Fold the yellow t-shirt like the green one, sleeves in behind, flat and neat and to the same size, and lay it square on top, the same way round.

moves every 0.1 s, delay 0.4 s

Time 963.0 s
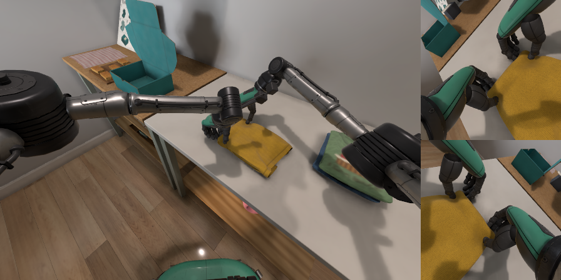C548 R536600366506599485406511532023t515526624i521565625m504563625r488564621l472565609e584556290 L514599343516599496543490410021t515473625i521437626m504437625r487438622l472435609e438534291

Rt500502500i500494500m500495500r500495500l500494500 Lm500505500r500506499l500505500
Ri500493499m500495500r500495500l501494500 L500503500i499508499m500505500r500506499l500505500
Ri500492499m500495500r500495500l501494500 Li499508499m500505500r500505500l500505500
Ri500493499m500495500r500495500l500495500 Li499508498m500506500l500505500
Ri500493499m500494499r500495500 Lt500496500i500504499m500501500l501505500
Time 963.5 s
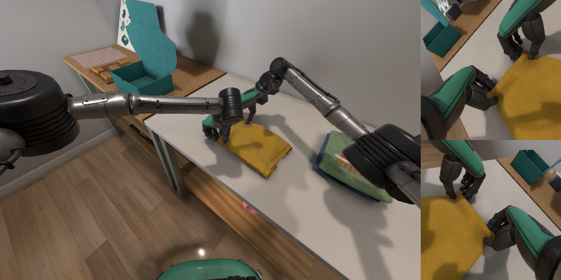C548 R536599366506599485406511532016t515527625i521560626m504557625r488556622l472557609e584556291 L514599343515599496543490410013t515473625i522444626m504445625r487447622l472442609e439534291

Ri500493498m500494499 Lt500490498i500506498m500501498
R500503500t500506499i499495499m500499499 Lt500485497i499508497m500503498
Rt500511498m500499499 Lt500484496i499509496
Rt500516497i499494498m501498499 Li499508497
Rt500516497i499493497m501496499
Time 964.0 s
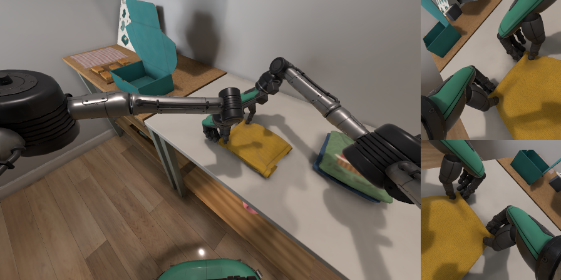C548 R536599366506599485406511532011t515526625i522553626m504550626r488548622l472549610e584556290 L514599343515599497543490410010t516474625i521448626m504449626r487453622l472450609e439534291

Ri499493498 Lt500487497
Ri499492497m500496498
Rt500515496i499491497m500495498 Lt500485496i498510496m501504498
R501501501500501501500t501522493i499487495m500493497 L500501500500500500500t501479494i498513495m501506497
R501498501499502501500t501525491i499485494m501492496 L500498500501500499500t501476492i498515494m501507497
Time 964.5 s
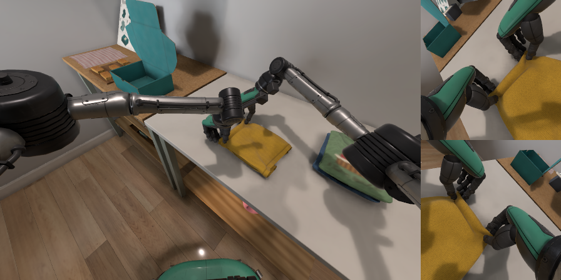C548 R536599365506599485406511532005t516530625i521551626m504550626r488547622l472549609e584556291 L514599343515599496543490410006t516470624i522449626m504450626r487453622l473451609e439534291

R501494501499503502500 L500494499501501499500
R501491501499504502500t501525491m501492496 L500491499502502499500t501476492i498515494m500508497
R502488500499503502500 L500488499m500508496
R501485500500502502500m500491496 L500486498502501500500t501475491m500508496
R501484500501501502500t501526491 L500484498
R501485499501500502500 L500484499502501501500
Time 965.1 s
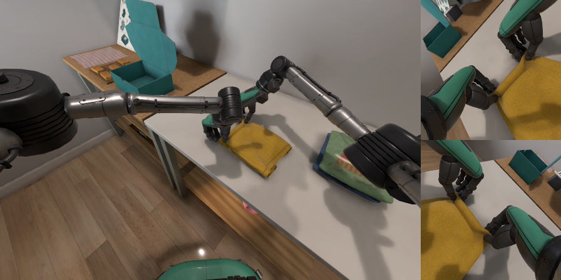C548 R536597365504599484407509535003t517531625i524550626m505549626r488547622l472549609e585555290 L514597342516599497542490410004t516469625i522450625m505450626r487453622l473451609e437533291

R501484499501500502500i495486494 L500484499m501508496
R501484499501500502500 L500484498502501501500
R501485499501500502500 L500485498502500502500
R501486498501500502500 L500486498502500502500e503489500
R501487498502500502500 L501487499501500502500
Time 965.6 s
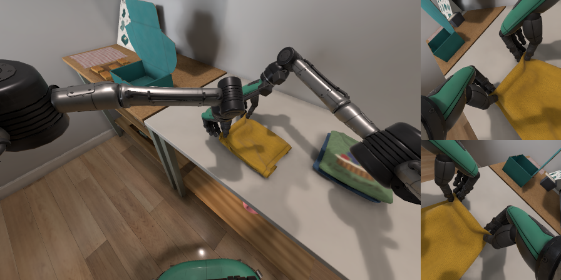C548 R536590365500599484407506537003t517532625i525550626m503549627r488547622l472549609e588554289 L514590342516599501541494409004t516469625i520450625m504450626r487453622l473451609e436529291

R501488498502500501500 L501488499501500502500
R501490499502500501500 L501490499501500502500
R501492499 L500492499501500502500
R500496499
hold
